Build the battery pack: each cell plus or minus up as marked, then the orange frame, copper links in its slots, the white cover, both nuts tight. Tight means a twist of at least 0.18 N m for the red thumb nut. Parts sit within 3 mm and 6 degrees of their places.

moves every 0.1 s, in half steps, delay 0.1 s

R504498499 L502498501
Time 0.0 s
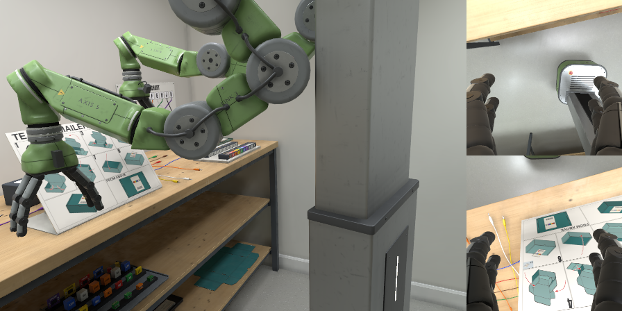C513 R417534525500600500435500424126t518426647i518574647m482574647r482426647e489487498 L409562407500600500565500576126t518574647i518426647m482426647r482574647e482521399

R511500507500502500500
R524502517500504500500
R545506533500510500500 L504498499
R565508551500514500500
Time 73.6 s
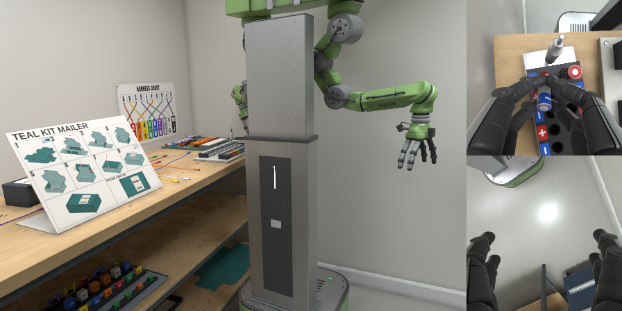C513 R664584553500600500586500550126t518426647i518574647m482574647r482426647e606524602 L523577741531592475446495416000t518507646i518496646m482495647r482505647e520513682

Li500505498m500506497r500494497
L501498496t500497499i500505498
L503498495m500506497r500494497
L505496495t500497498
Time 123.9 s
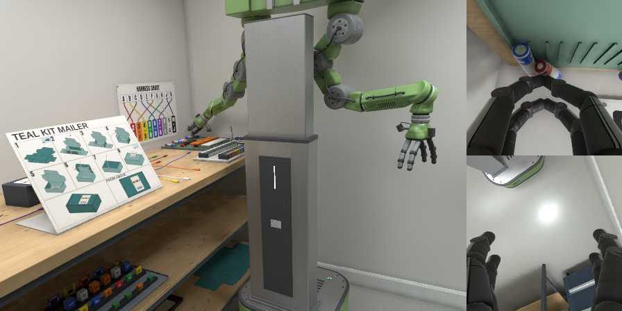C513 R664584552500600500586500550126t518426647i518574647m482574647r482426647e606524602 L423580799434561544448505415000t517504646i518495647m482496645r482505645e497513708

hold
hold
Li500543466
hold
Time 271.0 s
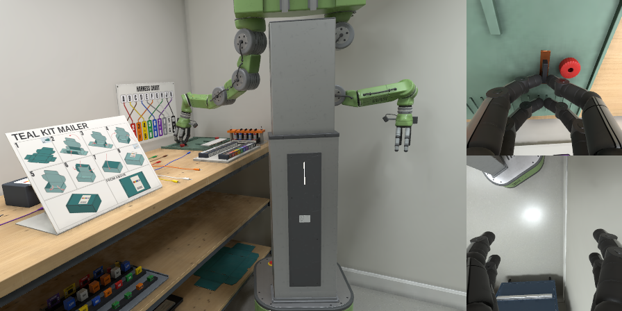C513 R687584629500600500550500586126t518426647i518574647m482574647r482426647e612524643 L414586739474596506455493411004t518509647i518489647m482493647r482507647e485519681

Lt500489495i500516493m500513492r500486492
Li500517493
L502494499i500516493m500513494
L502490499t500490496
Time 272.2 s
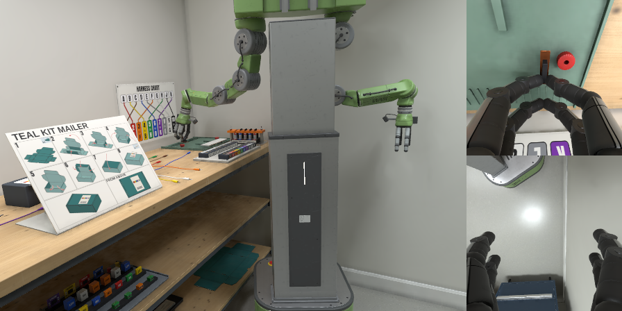C513 R687584629500600500550500586126t518426647i518574647m482574647r482426647e612524643 L414580739474596506455493411001t518508646i518491646m482494645r482505646e485518681

hold
L504492499500496500500
L514484502500490500500
L527472507500482500500
L540460513502472501500
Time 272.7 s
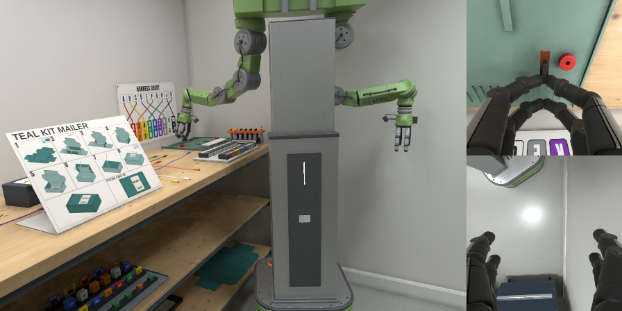C513 R687584629500600500550500586126t518426647i518574647m482574647r482426647e612524643 L416578740474596504459493409001t518508646i518491646m482494645r482505646e486518681

L554450517502460501500e522492512
L566450518502452501500
L572456517501450498500
L575462514501450498500
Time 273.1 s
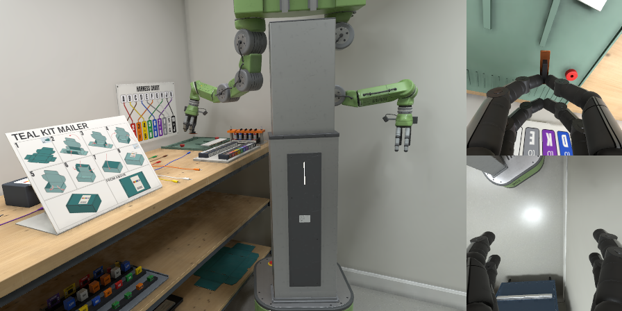C513 R687584629500600500550500586126t518426647i518574647m482574647r482426647e612524643 L428569744473596498489495401001t518508646i518491646m482494645r482505646e491516683

L576468508501450498500
L577472506502450499500
L578474502502450499500
L579476499501452498500
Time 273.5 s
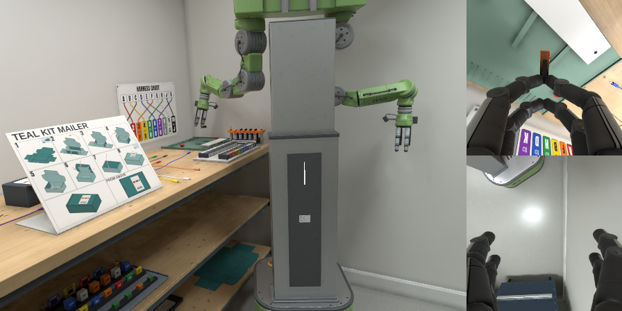C513 R687584629500600500550500586126t518426647i518574647m482574647r482426647e612524643 L445562746476596490526496403001t518508646i518491646m482494645r482505646e496511685

L580478497501452498500
L581480493501452498500
L581482491501454498500
L582484489501454498500
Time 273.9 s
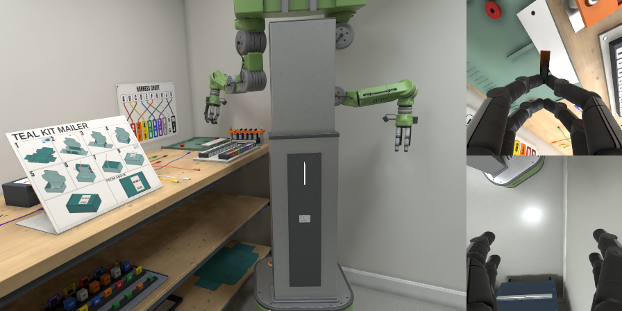C513 R687584629500600500550500586126t518426647i518574647m482574647r482426647e612524643 L464557745481597482561497421001t518508646i518491646m482494645r482505646e504504685

L583488485501454498500
L584494481501456498500e525482484
L586504480501456498500e526498480
L587514478501454498500e524510480
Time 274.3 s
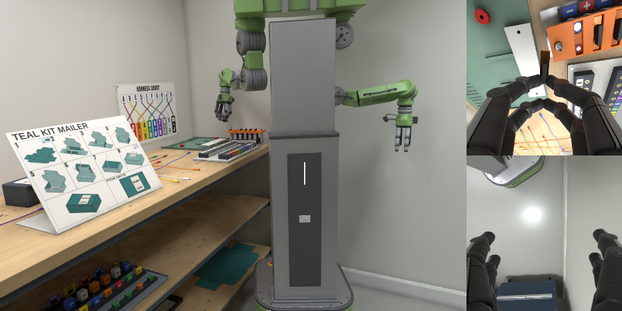C513 R687584629500600500550500586126t518426647i518574647m482574647r482426647e612524643 L480555742487597479581498442001t518508646i518491646m482494645r482505646e508501682

L574524479501462498500e520518480
Re500502500 L552532485501474498500e514522485
L530534489501484498500
L512528495
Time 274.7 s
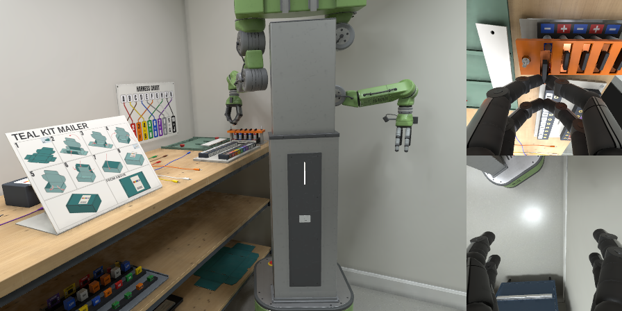C513 R688584629500600500550500586126t518426647i518574647m482574647r482426647e612524643 L494561739493597477593498463001t518508646i518491646m482494645r482505646e513504678

L502518499
hold
L499500498
hold
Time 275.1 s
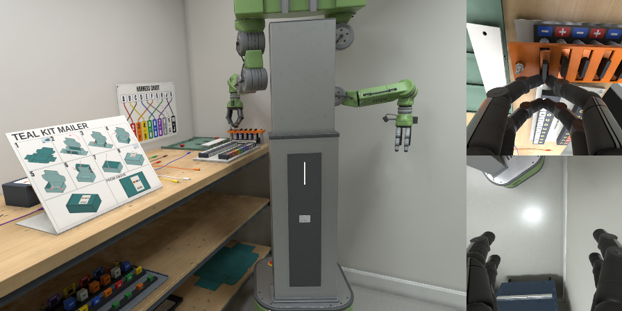C513 R687584629500600500550500586126t518426647i518574647m482574647r482426647e612524643 L495564739494597477594498465001t518508646i518491646m482494645r482505646e513506677

hold
hold
hold
L499500498
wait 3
L499500498502500501500
L499502498504500499500
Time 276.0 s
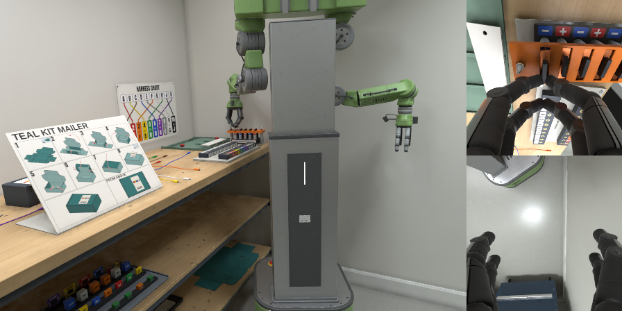C513 R688584629500600500550500586126t518426647i518574647m482574647r482426647e612524643 L495564738494597477594498465001t518508646i518491646m482494645r482505646e513506677

L501506496507500496500
L501510496509500496500
L499510498509500498500
L499510498507500498500
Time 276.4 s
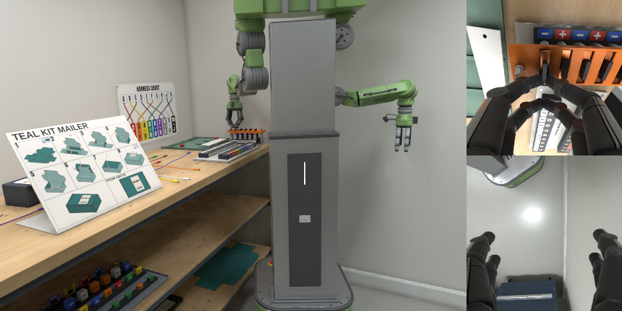C513 R688584629500600500550500586126t518426647i518574647m482574647r482426647e612524643 L495567738495598483594498465001t518508646i518491646m482494645r482505646e513509674

L501510498
L501506498
L500504500
hold
